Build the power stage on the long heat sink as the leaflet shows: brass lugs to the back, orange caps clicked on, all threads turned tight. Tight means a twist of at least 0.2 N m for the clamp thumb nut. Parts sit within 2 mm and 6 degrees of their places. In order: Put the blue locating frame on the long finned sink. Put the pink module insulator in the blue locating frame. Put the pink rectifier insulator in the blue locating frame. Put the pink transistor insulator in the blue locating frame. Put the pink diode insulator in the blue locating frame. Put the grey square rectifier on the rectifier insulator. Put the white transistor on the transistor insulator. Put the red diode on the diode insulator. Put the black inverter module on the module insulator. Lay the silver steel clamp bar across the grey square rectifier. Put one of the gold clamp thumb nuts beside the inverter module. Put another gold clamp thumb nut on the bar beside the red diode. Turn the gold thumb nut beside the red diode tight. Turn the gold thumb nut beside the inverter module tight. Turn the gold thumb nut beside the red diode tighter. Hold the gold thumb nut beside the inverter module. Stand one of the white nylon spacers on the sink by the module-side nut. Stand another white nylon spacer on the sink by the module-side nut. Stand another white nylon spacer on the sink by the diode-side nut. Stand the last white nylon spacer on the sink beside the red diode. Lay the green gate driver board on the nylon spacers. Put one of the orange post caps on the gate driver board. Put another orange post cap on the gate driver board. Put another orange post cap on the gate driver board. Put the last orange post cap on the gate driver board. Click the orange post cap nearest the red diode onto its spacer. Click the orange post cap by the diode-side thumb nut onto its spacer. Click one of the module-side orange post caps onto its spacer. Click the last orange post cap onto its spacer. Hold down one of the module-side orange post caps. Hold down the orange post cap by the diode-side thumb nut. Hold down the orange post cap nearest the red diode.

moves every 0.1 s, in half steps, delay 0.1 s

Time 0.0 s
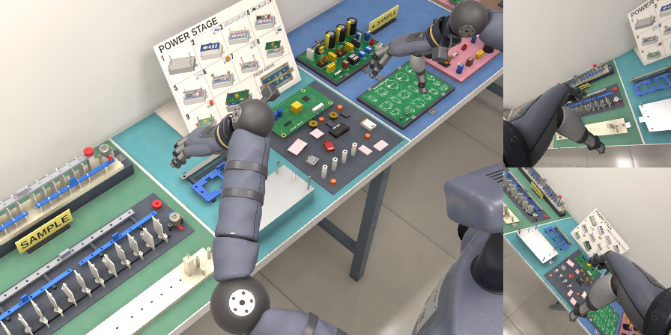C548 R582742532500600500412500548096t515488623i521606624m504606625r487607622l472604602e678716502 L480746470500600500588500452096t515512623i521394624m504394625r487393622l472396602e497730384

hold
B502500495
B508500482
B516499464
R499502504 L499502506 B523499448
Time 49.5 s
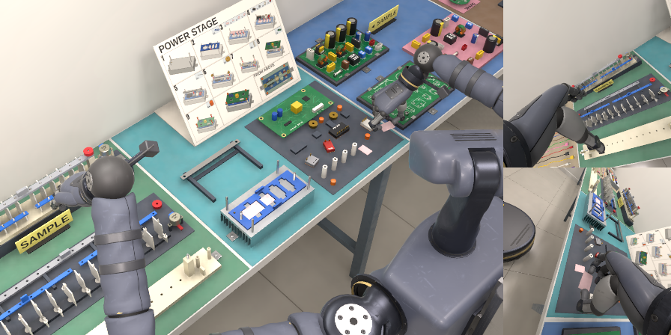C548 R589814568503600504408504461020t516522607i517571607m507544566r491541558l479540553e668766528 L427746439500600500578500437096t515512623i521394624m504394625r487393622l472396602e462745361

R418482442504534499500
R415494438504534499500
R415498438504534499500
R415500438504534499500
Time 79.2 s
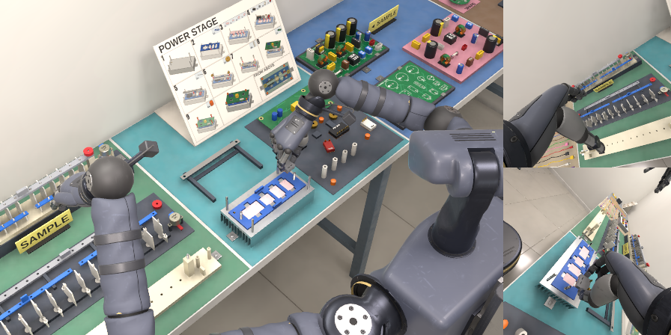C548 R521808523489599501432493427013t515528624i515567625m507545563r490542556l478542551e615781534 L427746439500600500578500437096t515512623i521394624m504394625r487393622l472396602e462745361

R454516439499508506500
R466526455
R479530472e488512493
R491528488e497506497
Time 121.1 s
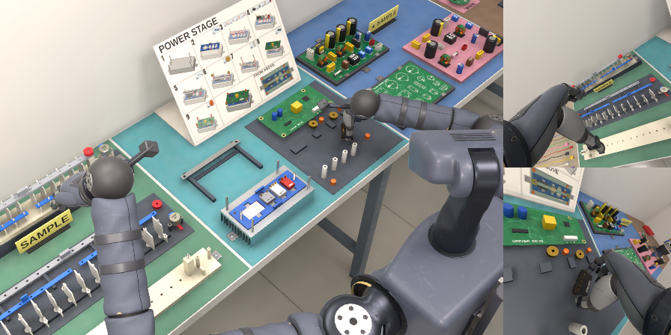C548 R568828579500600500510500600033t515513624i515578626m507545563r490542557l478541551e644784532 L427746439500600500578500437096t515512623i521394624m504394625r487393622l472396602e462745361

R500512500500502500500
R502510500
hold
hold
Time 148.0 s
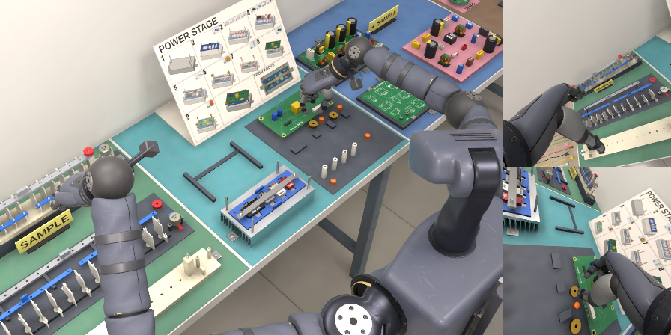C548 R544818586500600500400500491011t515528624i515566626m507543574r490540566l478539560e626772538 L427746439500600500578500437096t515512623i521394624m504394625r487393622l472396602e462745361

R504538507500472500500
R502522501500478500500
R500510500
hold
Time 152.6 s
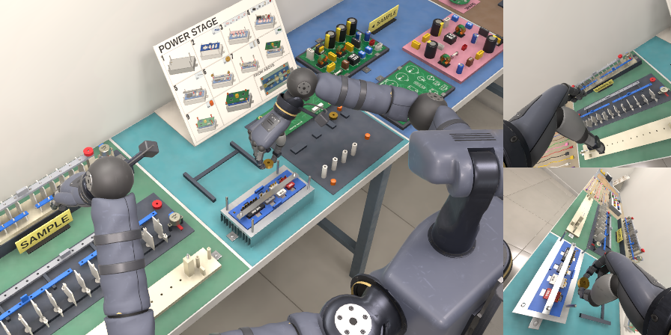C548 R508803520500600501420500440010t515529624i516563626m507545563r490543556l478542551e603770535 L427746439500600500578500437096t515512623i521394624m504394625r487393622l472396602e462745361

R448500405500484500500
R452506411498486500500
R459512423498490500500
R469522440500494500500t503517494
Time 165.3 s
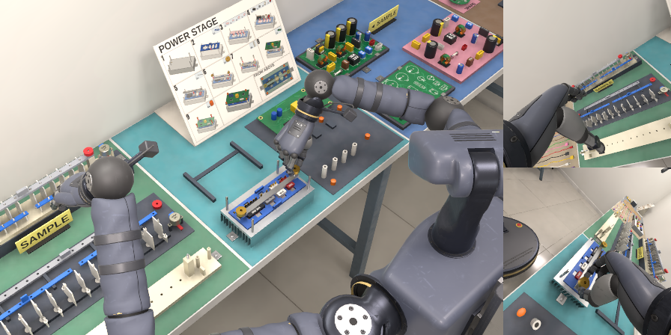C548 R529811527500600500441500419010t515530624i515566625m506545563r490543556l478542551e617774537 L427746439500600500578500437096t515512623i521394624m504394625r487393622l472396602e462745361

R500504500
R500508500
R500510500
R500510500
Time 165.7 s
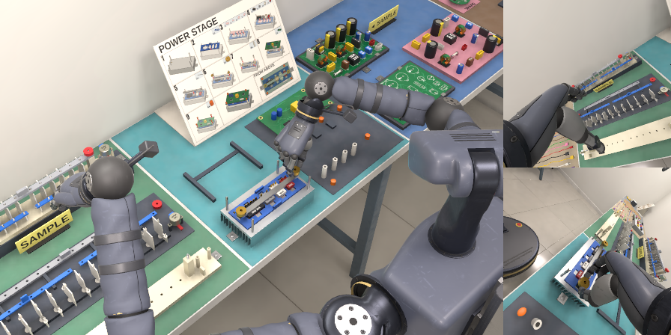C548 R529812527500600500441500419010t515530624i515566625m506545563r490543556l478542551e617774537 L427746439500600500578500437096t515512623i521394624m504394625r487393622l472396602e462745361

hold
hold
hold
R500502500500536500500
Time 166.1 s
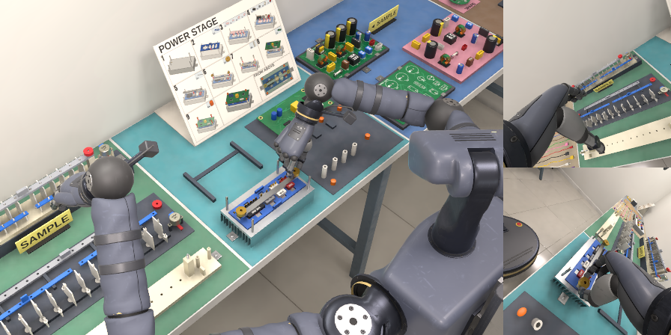C548 R529813527500600500441500419010t515530624i515566625m506545563r490543556l478542551e617775537 L427746439500600500578500437096t515512623i521394624m504394625r487393622l472396602e462745361

R502502500500570500500
R502500500500584500500
R502500500500584500500t501508498i501492498e552486504
R500500500500582500500t502510498i501490498
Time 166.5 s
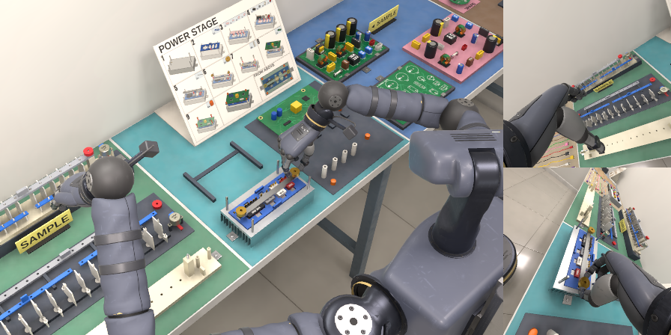C548 R529813527501600500410501455010t514530624i516566625m506545563r490543556l478542551e626775537 L427746439500600500578500437096t515512623i521394624m504394625r487393622l472396602e462745361

R500500500500582500500i501489497
R502500500500584500500t501511497i501488497
R502500500500578502500t501512497
R500500500500550502500t501513496i502486496
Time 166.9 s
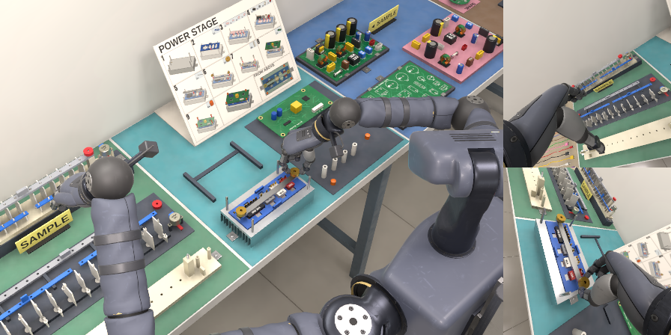C548 R529813527500600500402500520010t515531624i515566625m506545563r490543556l478542551e631774537 L427746439500600500578500437096t515512623i521394624m504394625r487393622l472396602e462745361

Rt502514496i503484495
hold
Rt501509497i501489497m500500499
Rt501507498i501492498
Rt500503499i500497499m500501500
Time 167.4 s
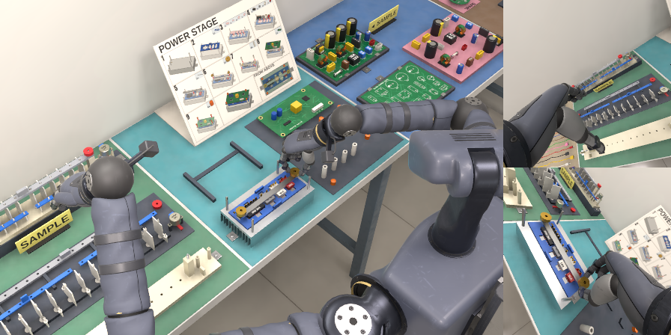C548 R529813527500600500404500528010t515530624i516565625m506545562r490543556l478542551e631775537 L427746439500600500578500437096t515512623i521394624m504394625r487393622l472396602e462745361

Rt500499500i500501500m500500501
Rt500498500i500502500
Rt500497500i500503500
Rt500497500i500503500
hold
Rt500497500i500501500m500499505r500498504l501498502
R500498500m500498507r500499504l500499503
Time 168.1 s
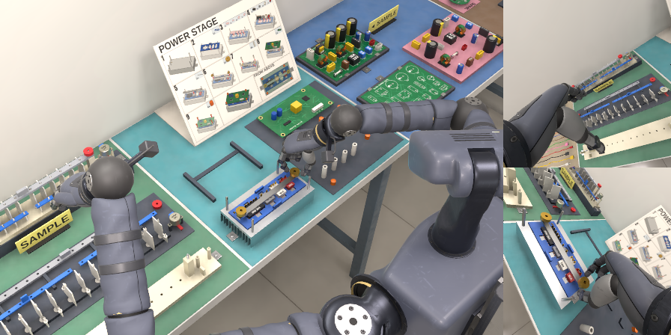C548 R529813527500600500404500528016t515526624i515570625m506545564r490543556l478542551e631774537 L427746439500600500578500437096t515512623i521394624m504394625r487393622l472396602e462745361

R500490500t500498500m500499507r500498507l501498506
R500476500m500500506
R500460500m500500502r499500504l500500503
R500454500m500500502r500500502l500500502
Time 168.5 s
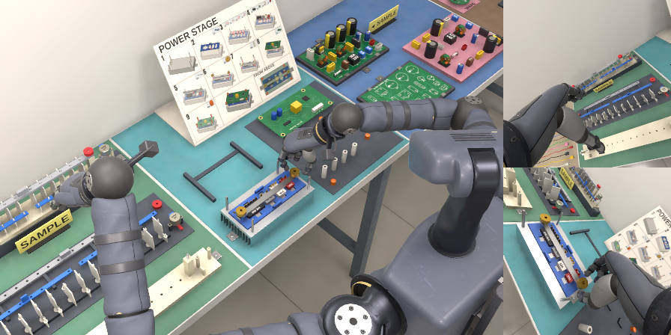C548 R529810527500600500404500528018t515524624i516570625m506543572r490540563l479539557e630773538 L427746439500600500578500437096t515512623i521394624m504394625r487393622l472396602e462745361

R500468500m500500502r500500502l500500502
hold
hold
R502500500r500500501
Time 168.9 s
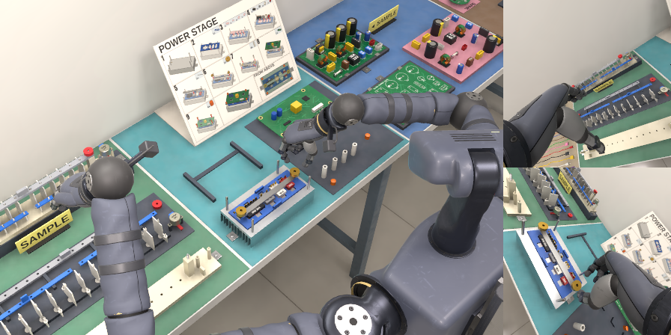C548 R529805527500600500404500528018t515524624i516570625m506543574r490541565l479540559e630771538 L427746439500600500578500437096t515512623i521394624m504394625r487393622l472396602e462745361

Ri499501500
Rt515504501i500508501m499502503r500500501
Rt540524493i500533497m498511532r500498514l500499506
Rt551545477i504558484m496554551r496523547l497507529
Rt536560461i510559474m497598529r493574548l487541544
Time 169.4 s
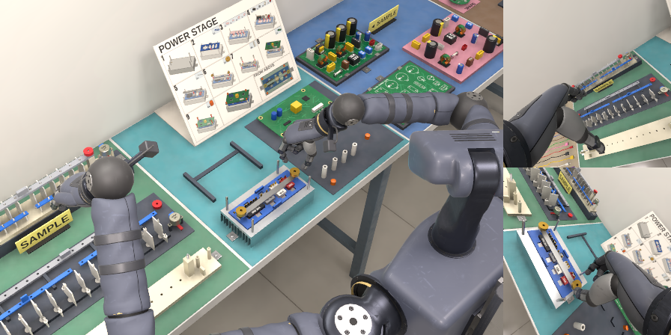C548 R529805527500600500404500528018t543536623i515591625m505546594r490538575l479539563e630771538 L427746439500600500578500437096t515512623i521394624m504394625r487393622l472396602e462745361

Rt502561455i509537478m500597494r492604513l480577523
Ri507515487r496581485l482571499
Rt489515489i503506494m502512491r500529486l494539486
Rt499498503i498492507m500493506r501503498l500513490
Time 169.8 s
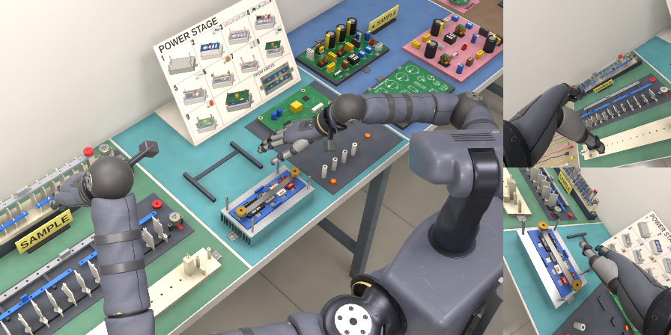C548 R529805527500600500404500528028t560602574i525640601m504650605r482640603l459613594e630771538 L427746439500600500578500437096t515512623i521394624m504394625r487393622l472396602e462745361

Rt498485511i492463525m499452521r501479513l502498502
Rt489472513i491429528m500411500r504430511l506465514
Rt475460508i495423516m502411467r506406476l514428498
Rt468458496i499443502m503445453r506428451l516429468
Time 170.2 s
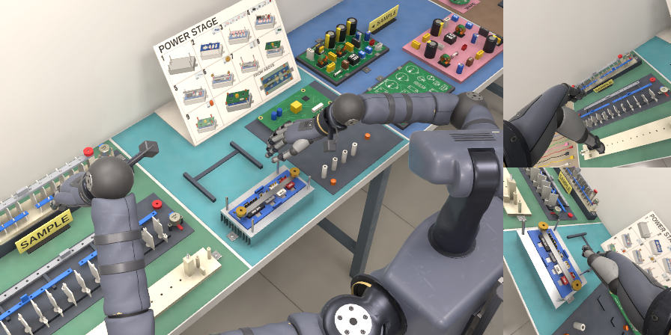C548 R529805527500600500404500528000t552583588i517590628m504577620r485591620l464596602e630771538 L427746439500600500578500437096t515512623i521394624m504394625r487393622l472396602e462745361

Rt476471493i501474496r503471453l506459457
Rt486484494i500496499l505490474
Rt494496495i499500500m500499494r500500494l504500493
R500500502t497498498i499500500l501500496
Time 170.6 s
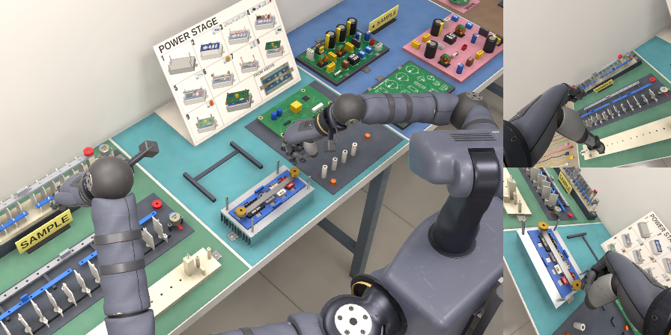C548 R529805527500600500404500528000t524547582i517552626m506544578r490540567l477538563e630771538 L427746439500600500578500437096t515512623i521394624m504394625r487393622l472396602e462745361

R503496512500500502500t498497499i501495499
R507494521501502506500
R511510528502502510500
R511528528503500514500
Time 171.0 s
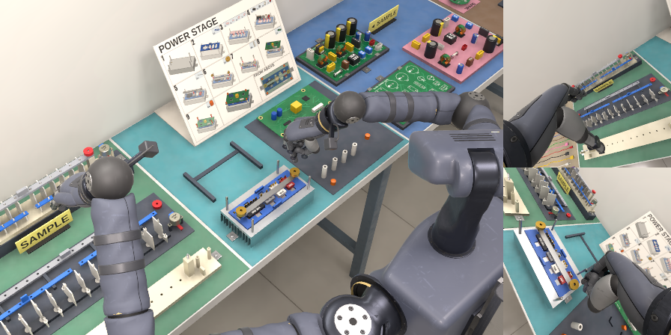C548 R530804529498600501404498528000t521545580i517549625m506544575r490540567l478538559e632771538 L427746439500600500578500437096t515512623i521394624m504394625r487393622l472396602e462745361

R509532520503500512500
R504526507502500508500
R500514500
hold
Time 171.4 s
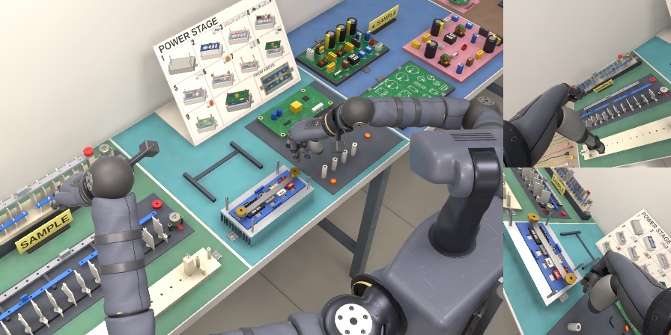C548 R531810534490599503405490528000t521544580i517548625m506544575r490540567l478538559e638774537 L427746439500600500578500437096t515512623i521394624m504394625r487393622l472396602e462745361

R500500500
hold
R500502500
R500510500
R498516500
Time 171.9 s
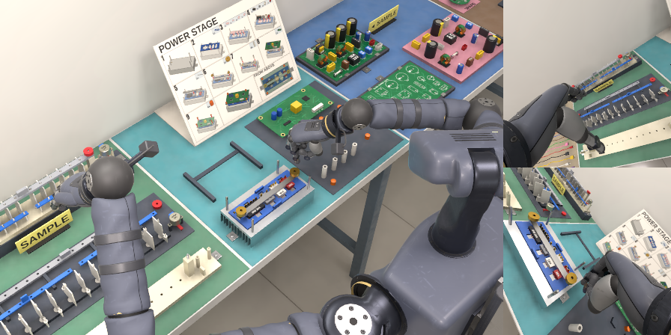C548 R531811534490599503405490528000t521544580i517548625m506544575r490540567l478538559e638775536 L427746439500600500578500437096t515512623i521394624m504394625r487393622l472396602e462745361

R502516500
R505512497
R511506487
R513502476
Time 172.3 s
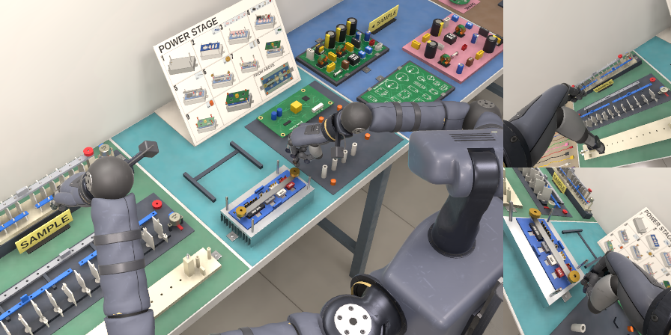C548 R531814533490599503405490528000t521544580i517548625m506544575r490540567l478538559e639776536 L427746439500600500578500437096t515512623i521394624m504394625r487393622l472396602e462745361

R498500466
R478500458i500499500
R463500449
R458496453500498502500
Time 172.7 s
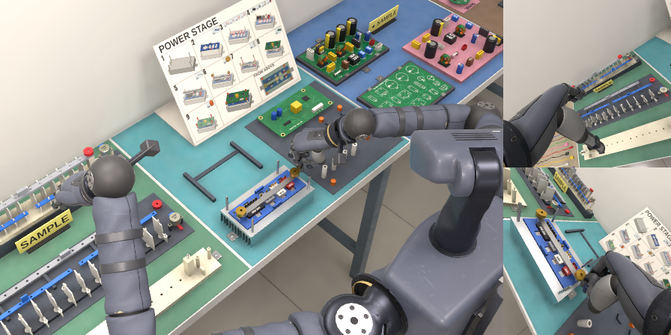C548 R531814527490599503405490529000t521544580i519538621m506544575r490540567l478538559e636778536 L428745440500600500578500437096t515512623i521394624m504394625r487393622l472396602e462745362

R461498483i498508503 L492504494
R475500514i499504501
R505502536e511486503 L503498505
R527500545i500502501
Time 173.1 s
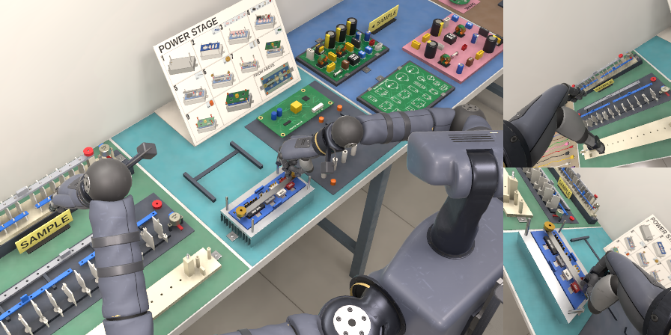C548 R524814525490599503405490528000t521544580i518545624m506544575r490540567l478538559e631778536 L427746439500600500578500437096t515512623i521394624m504394625r487393622l472396602e462745361

R536498545i500502501
R538502540i500497499
R534502512i500495499 L505498503
R523500486i500497499
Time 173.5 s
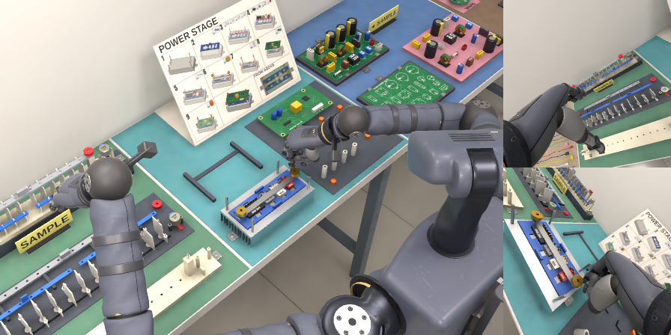C548 R530814532490599503405489528000t521544580i517550625m506544575r490540567l478538559e638776536 L427746439500600500578500437096t515512623i521394624m504394625r487393622l472396602e462745361

R495500464 L500500498
R473500455i500499500
R464500451i500502501
R459498456i499507503 L497502497
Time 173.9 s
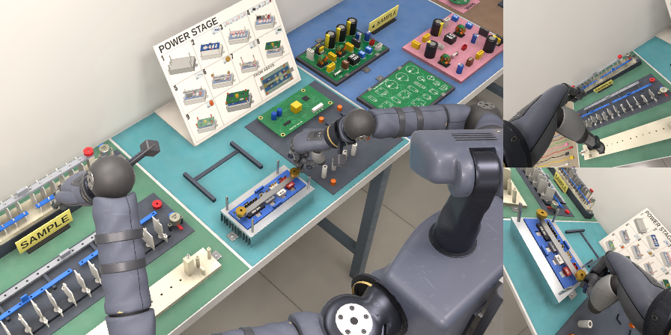C548 R531814527490599503405490529000t521543580i519538621m506544575r490540567l478538559e636778536 L428745440500600500578500437096t515512623i521394624m504394625r487393622l472396602e462745362

R462498487i498508503
R477500514i499506502 L496502499
R506500535i499502501
R529500542i500502501 L505496503
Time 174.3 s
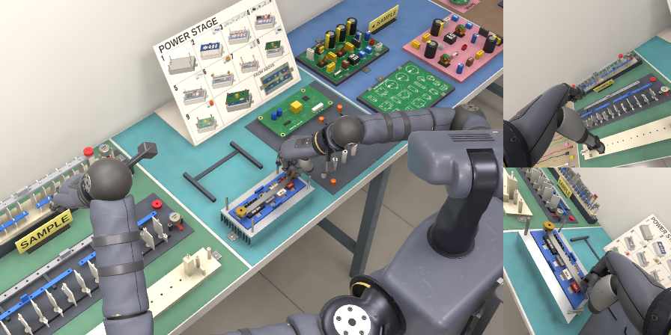C548 R524814524490599503405490528000t521544580i518546624m506544575r490540567l478538559e631779536 L427746439500600500578500437096t515512623i521394624m504394625r487393622l472396602e462745361

R535500543
R536502537i501496499
R531502511i500494498
R521500487i500496499
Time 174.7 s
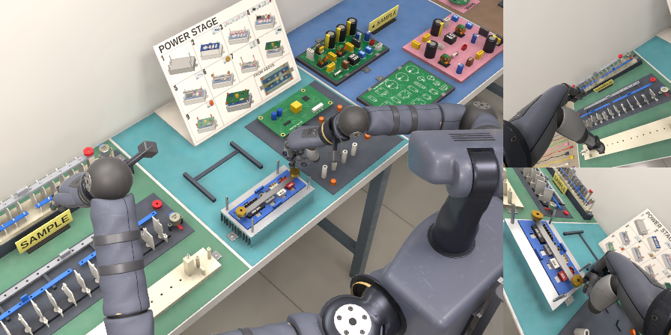C548 R530814532490599503405489528000t521544580i517551625m506544575r490540567l478538559e638777536 L427746439500600500578500437096t515512623i521394624m504394625r487393622l472396602e462745361

R496500468i500498499
R475500457e468504504
R464500451i500500501 L498502500
R459498456 L497504497
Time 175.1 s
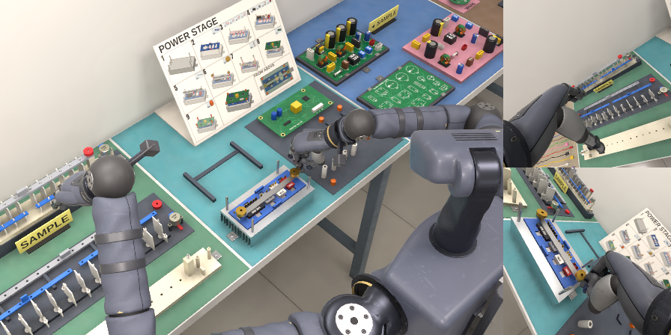C548 R532814528490599504405489529000t521544580i519539620m506544575r490540567l478538559e638777536 L428745440500600500578500437096t515512623i521394624m504394625r487393622l472396602e462745362

R463500484i498509504 L495504495
R479500513i499505502
R506500535i500502501 L503498503
R527498545
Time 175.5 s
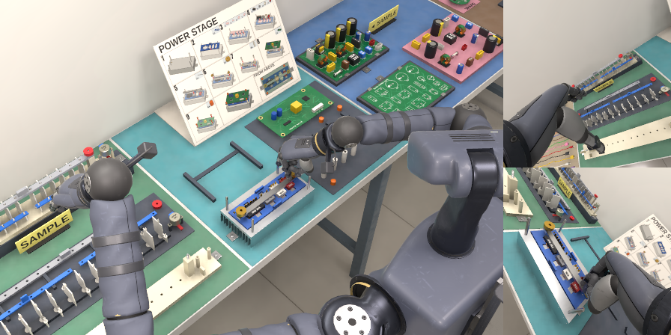C548 R524814525490599503405490528000t521544580i517546624m506544575r490540567l478538559e632778536 L427746439500600500578500437096t515512623i521394624m504394625r487393622l472396602e462745361

R535500543
R536502537i500496499
R531502511i500492498
R521500487
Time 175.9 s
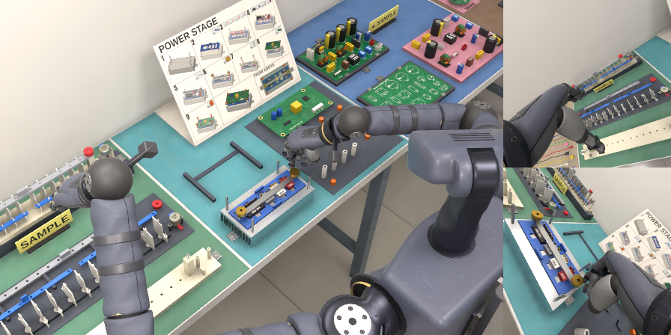C548 R531814533490599503405489528000t521544580i517550625m506544575r490540567l478538559e639776536 L427746439500600500578500437096t515512623i521394624m504394625r487393622l472396602e462745361

R498500466i500498499
R475500457
R464500453i500501500
R461498458
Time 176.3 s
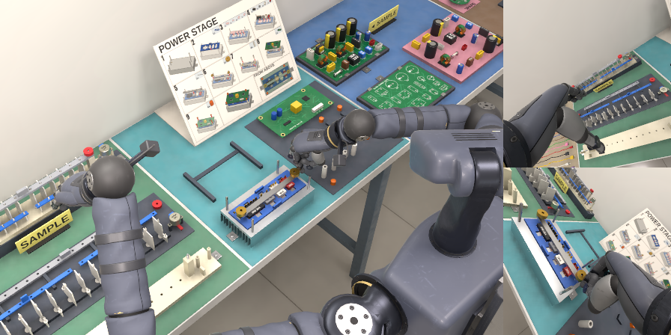C548 R531814526490599503405489529000t521544580i519538620m506544575r490540567l478538559e636778536 L428745440500600500578500437096t515512623i521394624m504394625r487393622l472396602e462745361

R464500486i498510505 L495502497
R477502514i499505502
R505500536i500500501e511486503 L503498503
R527498543i500501500
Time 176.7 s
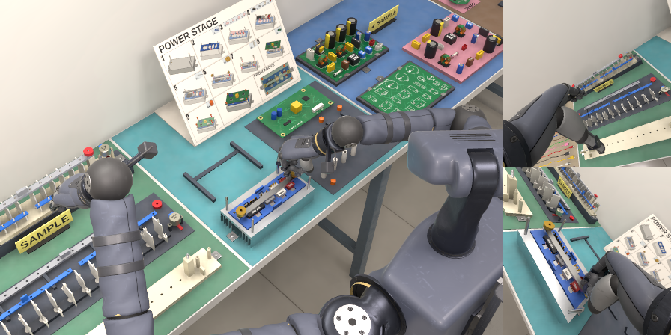C548 R524814525490599503405490528000t521544580i517547624m506544575r490540567l478538559e632778536 L427746439500600500578500437096t515512623i521394624m504394625r487393622l472396602e462745361

R535500543
R538502536
R533502509i501493498
R521500485
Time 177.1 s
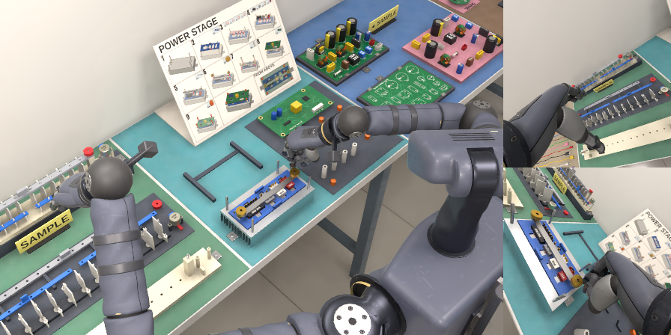C548 R531814533490599503405489528000t521544580i518546624m506544575r490540567l478538559e640776536 L427746440500600500578500437096t515512623i521394624m504394625r487393622l472396602e462745361

R496500466i500501500
R475500457i500502501
R464500453i500502501
R459498456i498510504 L495502497
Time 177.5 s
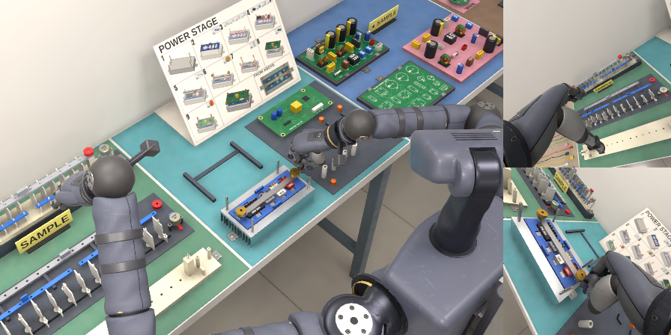C548 R531814526490599503405490529000t521543581i519539621m506544575r490540567l478538559e636778536 L428745440500600500578500437096t515512623i521394624m504394625r487393622l472396602e462745362

R461500485 L492504494
R477502514i499505502
R505500536i500501500 L503498503
R527498545 L505496505
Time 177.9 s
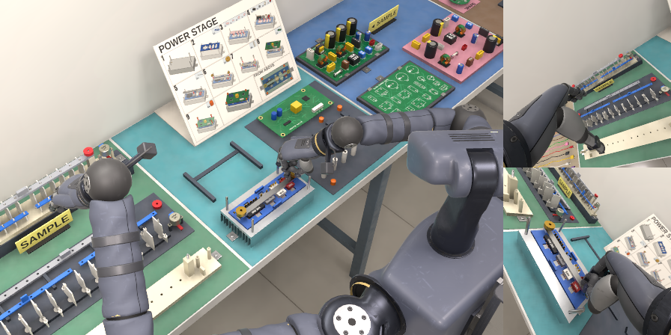C548 R524815524490599503405490528000t521544580i517548625m506544575r490540567l478538559e631779536 L427746439500600500578500437096t515512623i521394624m504394625r487393622l472396602e462745361

R535500543i500499500
R534502537i500496499
R523500519i501494499
R510498508i501496499 L502500500
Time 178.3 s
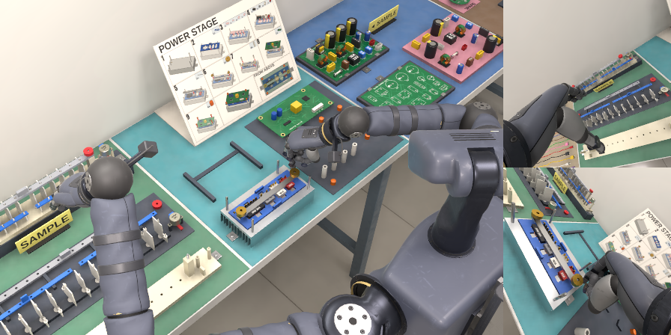C548 R531814533490599503405489528000t521544580i517550625m506544575r490540567l478538559e639777536 L427746439500600500578500437096t515512623i521394624m504394625r487393622l472396602e462745361

Ri500498499
hold
R500498500
R500486500
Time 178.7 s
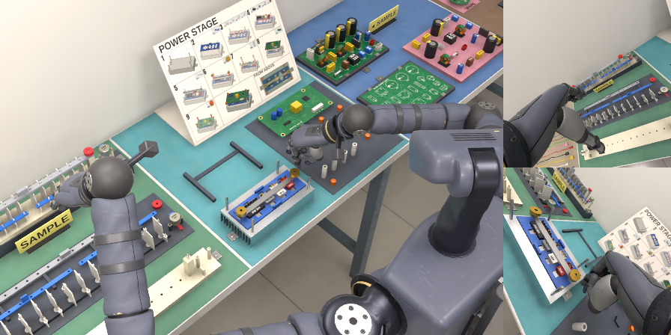C548 R531814533490599503405489528000t521544580i518546624m506544575r490540567l478538559e639777536 L427746439500600500578500437096t515512623i521394624m504394625r487393622l472396602e462745361

R497472497i500502501e491482506
R484464483
R465466467
R444478448
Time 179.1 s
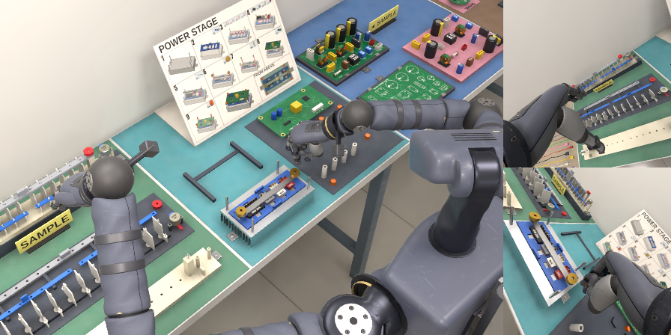C548 R529809531490599503405489528000t521544580i518547624m506544575r490540567l478538559e635774537 L427746439500600500578500437096t515512623i521394624m504394625r487393622l472396602e462745361

R429490435
R421498427
R418500425
R423500428e403508482
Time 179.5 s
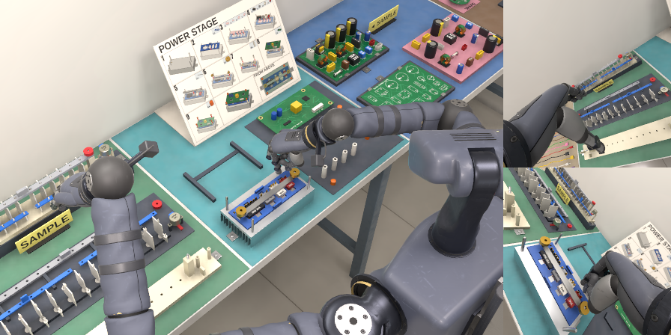C548 R516807519490599503405489528000t521544580i518548624m506544575r490540567l478538559e620776537 L427746439500600500578500437096t515512623i521394624m504394625r487393622l472396602e462745361

R431500434e413502480
R442506446e427502479
R455512457
R471518474
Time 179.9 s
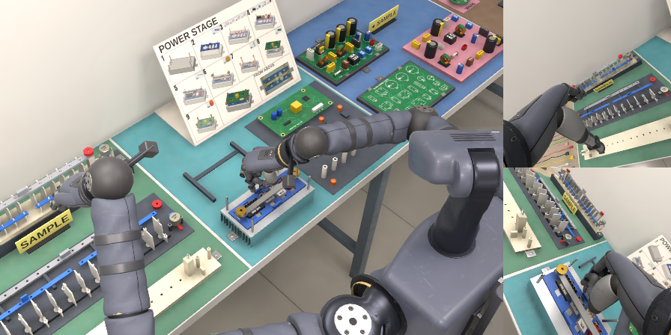C548 R501807505490599503405490528000t521544580i518548624m506544575r490540567l478538559e601778532 L427746439500600500578500437096t515512623i521394624m504394625r487393622l472396602e462745361

R486520485
R495512495
R500504498
hold
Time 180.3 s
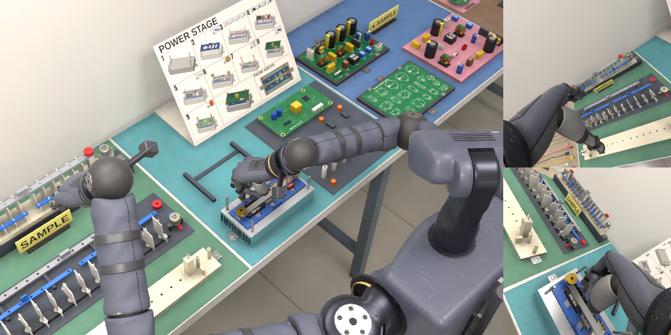C548 R497810502490599503405489528000t521544580i518548624m506544575r490540567l478538559e596780530 L427746439500600500578500437096t515512623i521394624m504394625r487393622l472396602e462745361

hold
R502506500
R502514500
R504516499
R507512496500498500500
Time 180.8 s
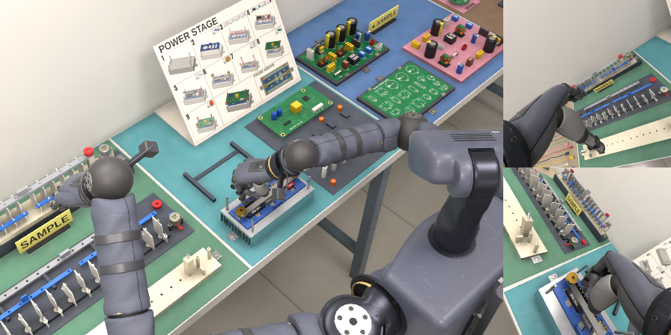C548 R497812501490599503405489528000t521544580i518548624m506544575r490540567l478538559e596780530 L427746439500600500578500437096t515512623i521394624m504394625r487393622l472396602e462745361

R513504487
R513500478
R496500466
R477500456
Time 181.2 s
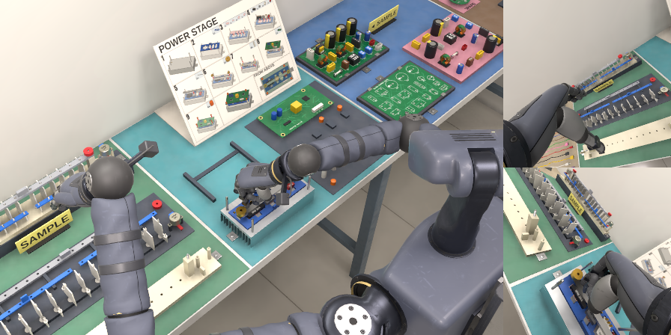C548 R499813499490599503404489528000t521544580i518548624m506544575r490540567l478538559e598782530 L427746439500600500578500437096t515512623i521394624m504394625r487393622l472396602e462745361

R465500449
R458498453i498510504
R461498485i498512504 L492504494
R479500515i499505502
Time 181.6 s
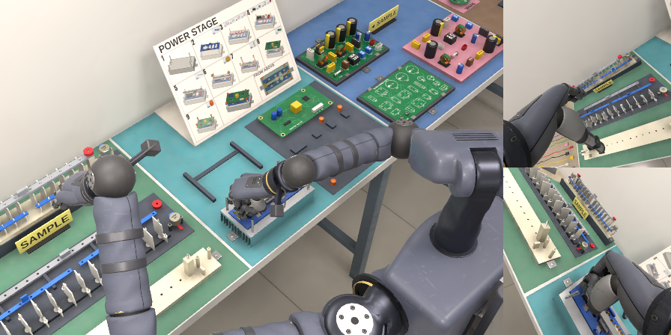C548 R494813491490599503404489527000t521544580i518545624m506544575r490540567l478538559e590783526 L428746439500600500578500437096t515512623i521394624m504394625r487393622l472396602e462745361

R507500537i500501500e518490514 L506498507
R527498545i500501500 L507496504
R533500543i500498500
R534502537i501490497
